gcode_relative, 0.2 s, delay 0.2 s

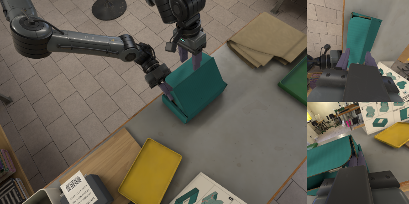R 693 -59 94, 96 -9 -26, -12 -99 -11, 6. L 672 41 198, 21 0 -98, 98 0 21, 49. Base. Camera 901 -282 722, -35 22 -91, 65 76 -6

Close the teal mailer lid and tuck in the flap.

T1 G91 G1 X0.0 Y0.0 Z0.0 A0.0 B0.0 C0.0 S0.0
T2 G91 G1 X7.7 Y1.0 Z-21.3 A0.0 B0.7 C-0.2 S49.0
